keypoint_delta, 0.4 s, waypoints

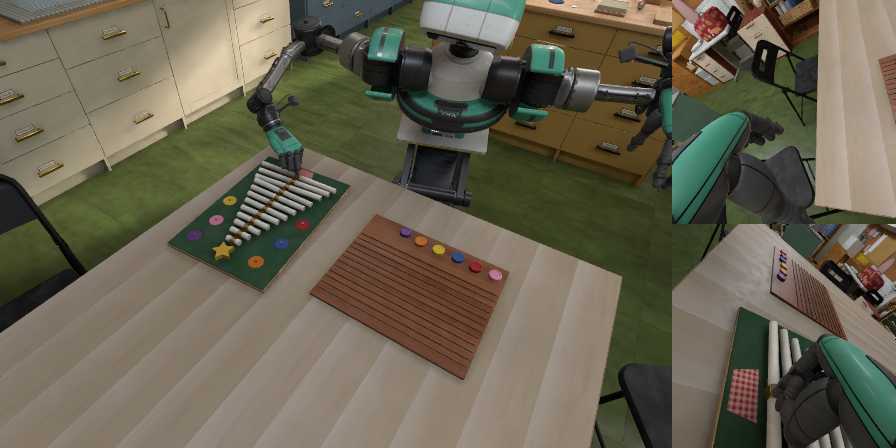R -106 718 950, 10 99 -13, 65 -17 -74, 0, tips 22 44 80, 17 47 124, 6 44 74, -10 40 66, -23 39 60. L 602 442 625, 0 100 0, 8 0 100, 96, tips 15 12 123, 21 -106 124, 4 -106 125, -13 -107 122, -28 -104 102. Base. Camera 760, 1 70 71, 100 -2 0

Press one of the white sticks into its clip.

R500512500500499499500499499t500500500i500501500m500500500r500500500l500500500 L500500500 B500500500
